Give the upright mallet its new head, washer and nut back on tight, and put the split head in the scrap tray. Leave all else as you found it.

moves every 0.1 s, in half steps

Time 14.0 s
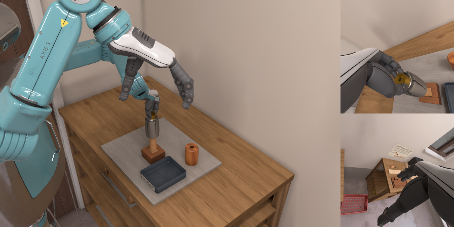C536 R492585377500600500599500487096t515488623i521606624m504606625e427592360 L480692514500600500473500404024t516474624i524435625m506434625e438639553

L500500502500410500500t503483495i498509497m500508497e544444449
L500500502502412500500t501491498i499505499m500504499e536462455
L500498500502444500500t500499500i500501500m500501500
Lt500501500i501499500m500499500e506490490
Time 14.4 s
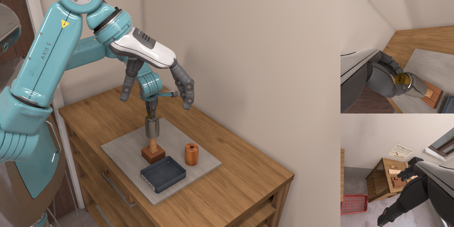C536 R492585377500600500599500487096t515488623i521606624m504606625e427592360 L480692514500600501522501402026t515475624i524434625m506434625e444631545

L500500500500502500500t500502500i500499500m500498500
L500500500500530500500t501502500i500498500e492482510
L500502500498570500500t501502500i500497500m500497500
L500500500498600500500t500505500i500493500m500495500
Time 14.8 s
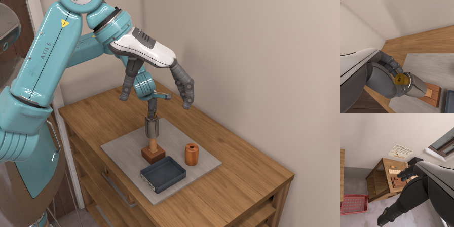C536 R492585377500600500599500487096t515488623i521606624m504606625e427592360 L480692514500600500489500401031t516477624i524432625m506431625e442628548

L498500500500612500500t500503500m500495500
L498500500500612500500e434498568
L500500500500612502500
L500500500500612502500
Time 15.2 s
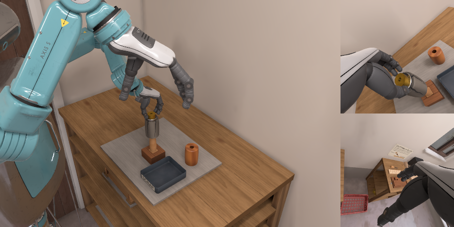C536 R492585377500600500599500487096t515488623i521606624m504606625e427592360 L480692514499600500419499441039t516480624i524426625m506427625e429628561

L500500500500614500500
L498500502498610500500t499500500
L500500502498602500500
L502500502498596500500
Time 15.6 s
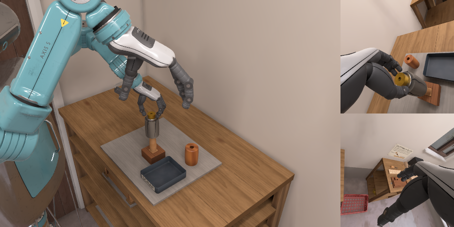C536 R492585377500600500599500487096t515488623i521606624m504606625e427592360 L480692514499600501401499515039t515480624i524426625m506427625e410633572

L502500502498590500500
L502500502498586500500
L500500502500584500500
L502500500500584500500
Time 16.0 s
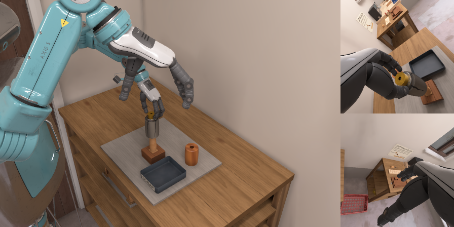C536 R492585377500600500599500487096t515488623i521606624m504606625e427592360 L480692514499600501424499564039t515480624i524426625m506427625e406634573

Re500500502 L502500500500584500500e536486487
L500500500500592500500
L500498500500604500500
L500500498498612502500
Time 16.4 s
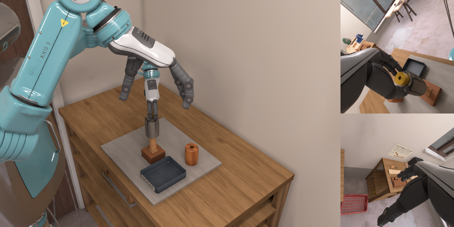C536 R492585377500600500599500487096t515488623i521606624m504606625e427592360 L480692514500600501491499600039t515480624i524426625m506427625e416631569

L500500496498614500500
L500500496500614500500
L500500498500614500500i500501500m500501500e582498433
L500500500500614500500t500495500i500505500m500505500
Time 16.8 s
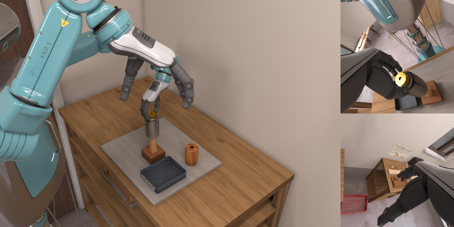C536 R492585377500600500599500487096t515488623i521606624m504606625e427592360 L480691514500600499567501574038t515480624i524427625m506427625e434631557

L500500502502612500500e564496432
L500500500502584500500i500505500m500505500
L500500500502540500500t500496500i500505500m500505500
L498502502502512500500t500497500i500505500m500505500
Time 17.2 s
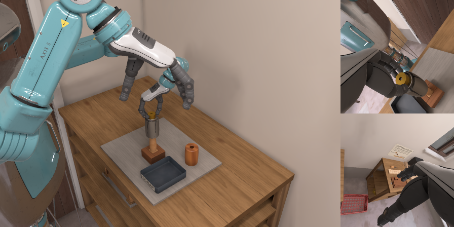C536 R492585377500600500599500487096t515488623i521606624m504606625e427592360 L480691514500600500594500534027t515475624i524432626m506433626e443631547

Lt500496500i499500500m500505500
Li499502499m500502499
Lt501488497i499506498m500504497
L500502502500470500500t502483495i499509497m500507496
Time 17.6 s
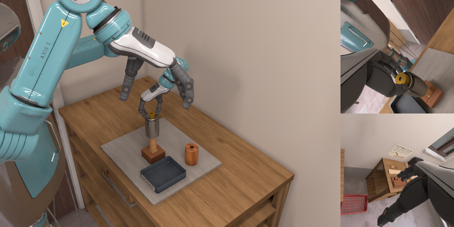C536 R492585377500600500599500487096t515488623i521606624m504606625e427592360 L480692514500600500593500536025t515474624i524433625m506434625e443631547

L500502502500426500500t501488497i499507499m500505498e469498539
L500500502500396500500t502488497i499508499m500507498
L500500500500388500500t502487497
L500500500500386498500t503485496i499509497m500508497
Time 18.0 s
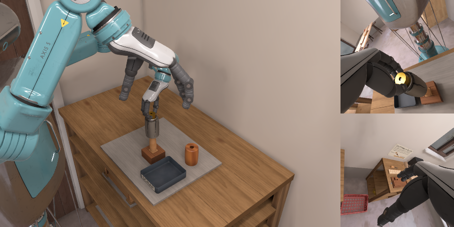C536 R492585377500600500599500487096t515488623i521606624m504606625e427592360 L480692514500600500555500584024t514473624i524434626m506435625e433631558

L500500500500386498500e414502565
L500500502500386500500i498508498
L500500500500388500500m500508498
L500502500500396498500
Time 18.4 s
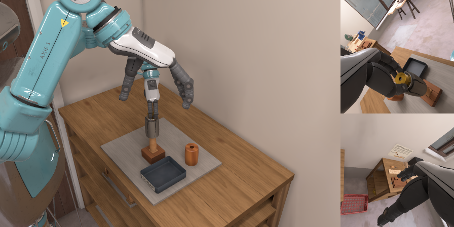C536 R492585377500600500599500487096t515488623i521606624m504606625e427592360 L480691514499600501467498594024t515473624i524434626m506435625e416632569

L498502500498406498500
L498502500498414498500
L500502500500416500500
L500502498500416500500
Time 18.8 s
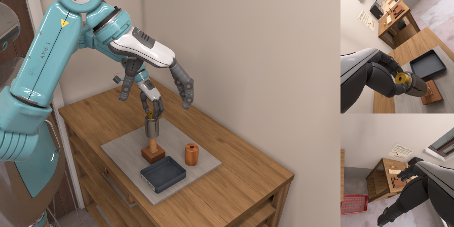C536 R492585377500600500599500487096t515488623i521606624m504606625e427592360 L480691514499600500417499556024t515473624i524434626m506435625e406634573

L500502498500416500500
L500500500502412498500
L500500500502406498500
L502500498500400498500e571482472
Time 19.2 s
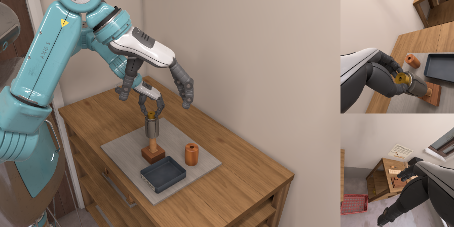C536 R492585377500600500599500487096t515488623i521606624m504606625e427592360 L480691514499600500400499494024t515473624i524434626m506435625e410633572

L502500498500392500500
L502500500502388500500e606474440
L500500500502386500500
L500500500504386500500
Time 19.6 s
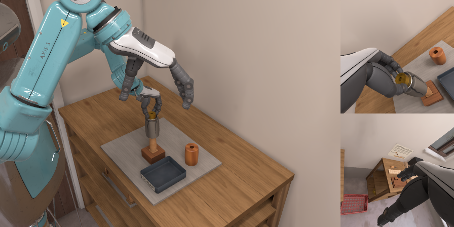C536 R492585377500600500599500487096t515488623i521606624m504606625e427592360 L480691514500600499436499423024t515473624i524434626m506435625e429629561

L500500500502386500500e581492425
L500502498502386502500e569474426
L500500498502388502500t502486497i499507498m500506498e553452426
L502500500502416500500t501494499i500503499m500503499e534462447
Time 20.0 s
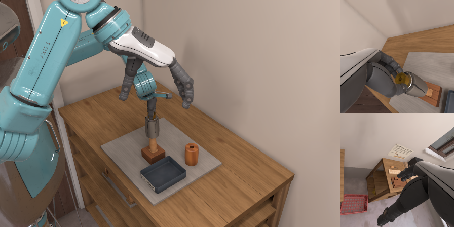C536 R492585377500600500599500487096t515488623i521606624m504606625e427592360 L480691514500600500502500400024t515474624i524434626m506435625e443624546

L502500500502454500500t500501500i500499500m500499500
L500500500500486500500
L500500500500506500500t501501500i500498500m500498500
L500500500500542500500t501502500i500498500m500498500
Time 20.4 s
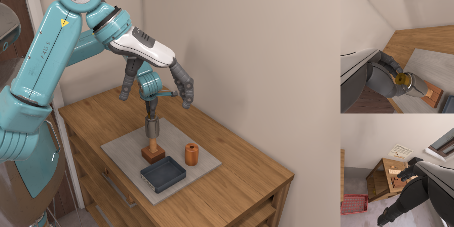C536 R492585377500600500599500487096t515488623i521606624m504606625e427592360 L480691514500600500517500401028t514476624i524432626m506433626e445622543

L502500500500582500500t501504500i500496500m500496500e473486533
L500500500500606500500t500506500i500494500m500492500
L498500500500612500500t500504500m500494500
L498502500500612500500t500501500
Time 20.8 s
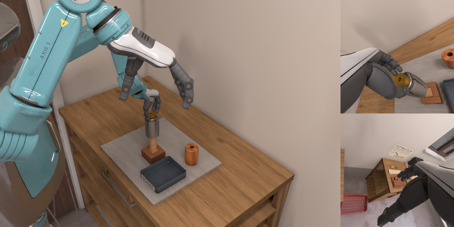C536 R492585377500600500599500487096t515488623i521606624m504606625e427592360 L480691514500600500444500417039t515481624i524427626m506426626e437621553

L500500500500612502500
L500500500498614502500
L500500500498614500500m500501500e396552570
L500500502498606498500
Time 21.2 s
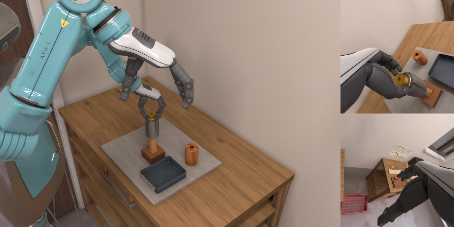C536 R492585377500600500599500487096t515488623i521606624m504606625e427592360 L480692514499600500401499485039t515480624i524426626m506426626e418628568

L500500504500598500500
L502500502500594500500
L502500500498588500500
L500500502498582500500
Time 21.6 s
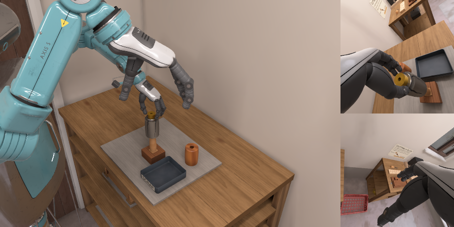C536 R492585377500600500599500487096t515488623i521606624m504606625e427592360 L480692514499600500413499549039t515480624i524426626m506427626e406633573

L502500502500582500500
L502500502500582500500
L500500500500584500500
L500500500500594500500
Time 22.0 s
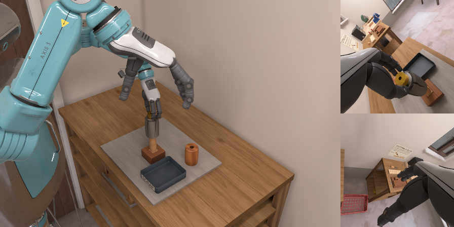C536 R492585377500600500599500487096t515488623i521606624m504606625e427592360 L480692514500600501456499590039t515480624i524426626m506427626e410632572

L500500498500606500500
L500498498498614500500
L500500498498614500500
L500500498500614500500
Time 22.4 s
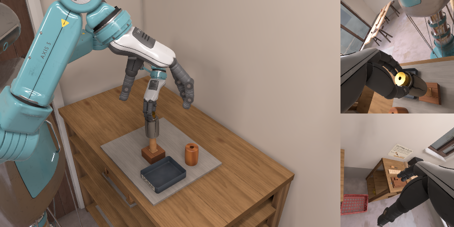C536 R492585377500600500599500487096t515488623i521606624m504606625e427592360 L480691514500600500535500594039t515480624i524426626m506427626e426631563

L500500498502614500500t500498500i500502500m500502500
L500500500502614500500t500495500i500506500m500506500
L500500500502610500500e564494432
L500500500502576502500t500496500i500506500m500506500
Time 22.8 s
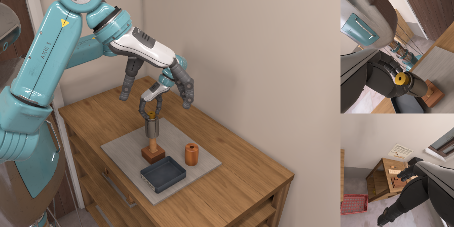C536 R492585377500600500599500487096t515488623i521606624m504606625e427592360 L480691514500600499591500541029t515476624i524431626m506432626e441631550

L500500502502534500500t500496500i500506500m500506500
Lt500496500i500506500m500506500
Lt500498499i499502499m500501499
Lt501492498i499503499m500502498
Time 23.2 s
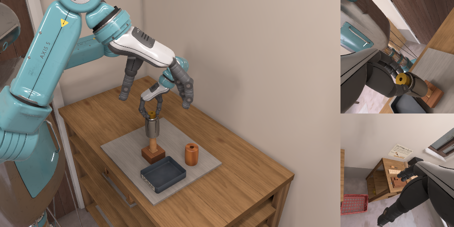C536 R492585377500600500599500487096t515488623i521606624m504606625e427592360 L480691514500600500594500534027t515476625i524434626m506435626e443630547

L500502500500496500500t501485496i499505498m500505497
L500500500500462500500t502483496i499507498m500507498
L500500500500418500500i499508498m500507498
L500500502500394500500e442498562
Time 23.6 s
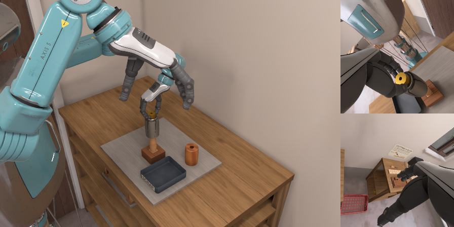C536 R492585377500600500599500487096t515488623i521606624m504606625e427592360 L480691514500600500575500567024t514474624i524434625m507435625e439631552

L500500502500388500500m499508497
L500500500500386500500
L500500500500384500500
L500500502500386498500
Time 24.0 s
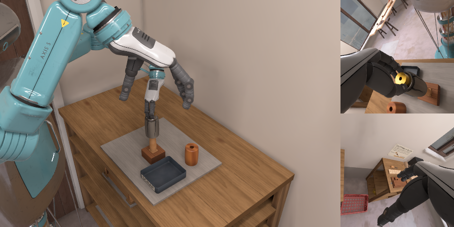C536 R492585377500600500599500487096t515488623i521606624m504606625e427592360 L480691514499600501512499599024t514474624i524434625m506435625e424632565

L498500502500390498500
L498500500500398498500
L500500498498408500500
L500500498498414500500
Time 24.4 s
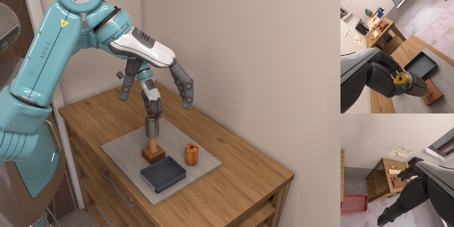C536 R492585377500600500599500487096t515488623i521606624m504606625e427592360 L480691514499600501436499577024t514474624i524434625m506435625e409634572

L500500500500416498500
L498500498500416498500
L498500498500414500500
L500500500500410500500e530490491
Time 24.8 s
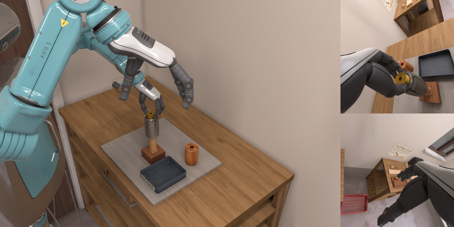C536 R492585377500600500599500487096t515488623i521606624m504606625e427592360 L480691514499600501403499525024t514474624i524434625m506435625e406634573

L502500500500406498500
L502500498500398498500e575480469
L502500498500390500500
L502500500502386500500e604476440
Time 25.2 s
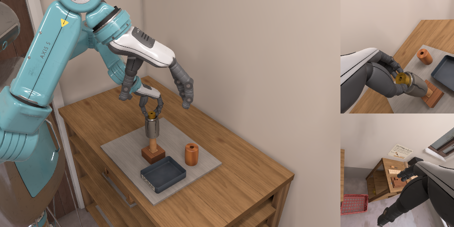C536 R492585377500600500599500487096t515488623i521606624m504606625e427592359 L480691514500600499412499452024t514474624i524434625m506435625e420631567

L500500500502386500500
L500500500502386500500e591486425
L500500498502386502500e577486427
Re498500500 L500500500502386502500e563470426
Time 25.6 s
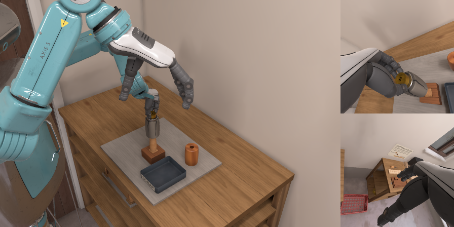C536 R492585377500600500599500487096t515488623i521606624m504606625e427592360 L480691514500600500466500406024t514474624i524434625m506435625e438628553

L500500500502390502500t503488497i499507498m500505498e548458432
L500500500502422500500t501495499i500503499m500502499
L500500498500460500500t500501500i500499500m500499500e513482476
L500500500500490502500t500501500m500499500
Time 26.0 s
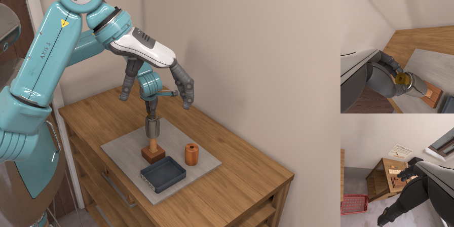C536 R492585377500600500599500487096t515488623i521606624m504606625e426592360 L480691514500600500522500402027t514475624i525433625m506434625e445622543

L500500500500510502500t500502500i500498500m500498500e498484498
L500500500500550500500t501502500i500497500m500498500
L500500500500588500500t501505500i500494500m500494500
L498500500500608502500m500494500
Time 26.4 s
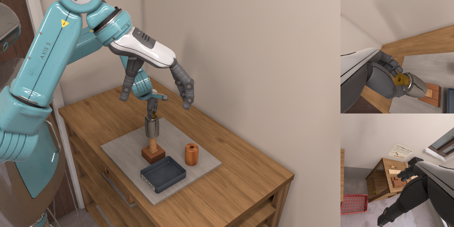C536 R492585377500600500599500487096t515488623i521606624m504606625e427592360 L480691514500600500478500402034t514478624i524429625m506430625e442619546

L500500500498612500500t501503500
L500500500498612500500
L500500498500612500500e413540581
L498500500500614500500i499500500
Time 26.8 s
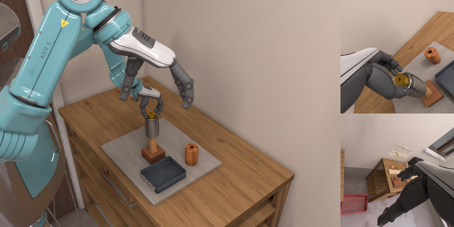C536 R492585377500600500599500487096t515488623i521606624m504606625e427592360 L480691514499600500413500450039t515480624i524427626m506427625e427624562

L500500502500612500500
L500500502500606500500
L500500502498598500500
L502500502498592500500
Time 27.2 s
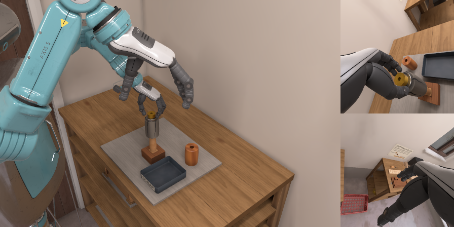C536 R492585377500600500599500487096t515488623i521606624m504606625e427592360 L480691514499600501403499523039t515480624i523427625m506427625e409632572

L502500502498586500500
L502500502500582500500
L502500502500582500500
L502500500500582500500
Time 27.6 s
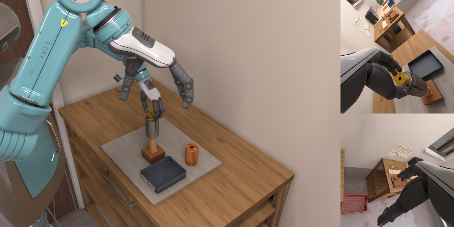C536 R492585377500600500599500487096t515488623i521606624m504606625e427592360 L480691514500600501433499574039t515480624i523427625m506427625e407633573

L500500500500586500500
L500500500500594500500
L500498498498604500500
L500500498498610502500
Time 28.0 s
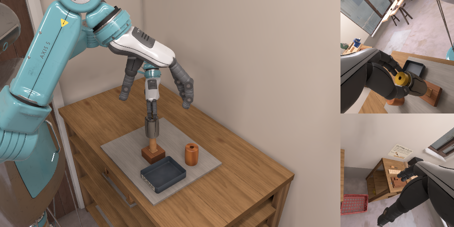C536 R492585377500600500599500487096t515488623i521606624m504606625e427592360 L480691514500600500497500600039t515480624i523427625m506427625e418631568

L500500498500612500500
L500500498500614500500
L500500498500614500500t500498500i500502500m501502500e582498431
L500500500502614500500t500495500i500505500m501505500
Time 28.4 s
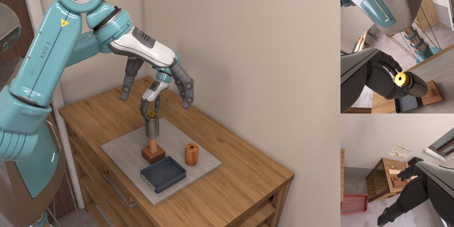C536 R492585377500600500599500487096t515488623i521606624m504606625e426592360 L480691514500600499571501570037t515480624i523428625m506427625e435631556

L500500500502608500500i500505500e556492436
L500500500502572500500t500496500i500505500m500505500
L500500502502530500500t500496500i500505500m500505500
Li500506500m500505500
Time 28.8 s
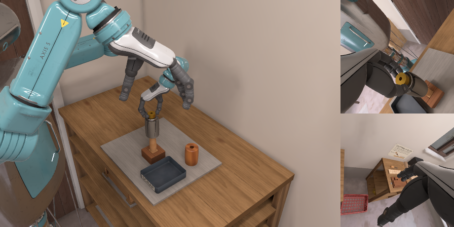C536 R492585377500600500599500487096t515488623i521606624m504606625e427592360 L480691514499600500594501534027t515476624i524433626m507433625e443630547

Lt500501500i500501500m499500500
Lt500495499i500502499m500502499
Lt501488497i499504498m500504498
Lt501483496i499507498m500506498
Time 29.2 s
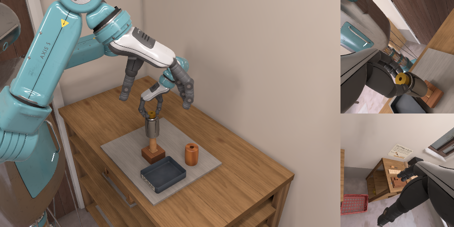C536 R492585377500600500599500487096t515488623i521606624m504606625e427592360 L480691514500600500594500534026t515474624i524434625m507434625e443630547

Lt501485496
Lt501485496i499508498m499507497
Li499509498
hold
Lm500507498
L500502500500480500500
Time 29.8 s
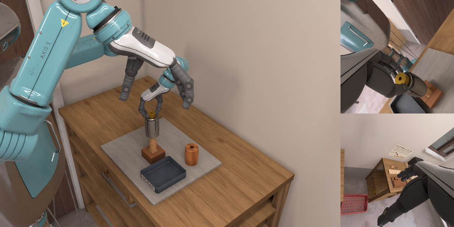C536 R492585377500600500599500487096t515488623i521606624m504606625e427592360 L480691514500600500594500534024t515473624i524434625m506434625e443630547

L500502500500436498500
L500500502500402498500e450502558
L500500502500388500500
L500502500500386500500
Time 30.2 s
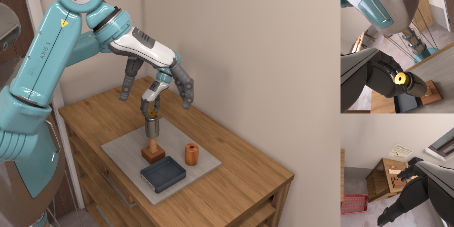C536 R492585377500600500599500487096t515488623i521606624m504606625e427592360 L480691514500600501558499581024t514473624i524434625m506434625e434630557

L500502500500386500500e414500567
L500500502498386498500
L500502502498388498500
L500502500500394500500t504486497
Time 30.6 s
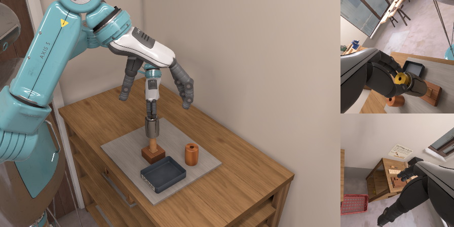C536 R492585377500600500599500487096t515488623i521606624m504606625e427592360 L480691514500600501480499598024t514473624i524434625m506434625e416631569

L500502500500404500500
L500502500500412498500
L498502500500416498500
L498502498500416500500
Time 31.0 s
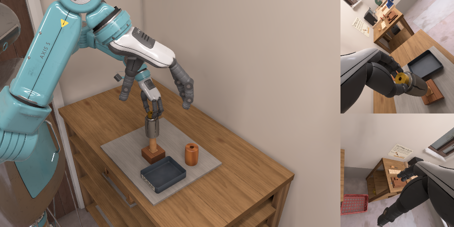C536 R492585377500600500599500487096t515488623i521606624m504606625e427592360 L480691514499600501424499565024t515474624i524434625m506435625e406634573

L500502498500416500500
L500502500500412500500
L500502500500408498500
L500502500500400498500
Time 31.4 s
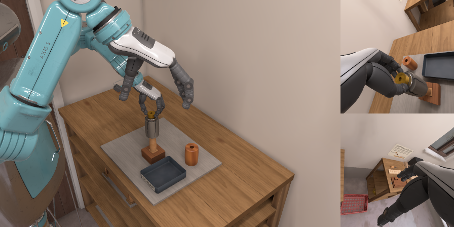C536 R492585377500600500599500487096t515488623i521606624m504606625e427592360 L480691514499600500400499507024t515474624i524434625m506435625e409633572

L500502500500392500500e587482459
L502500500500388500500
L502502498502386500500e604476432
L500502498502386500500e597476427
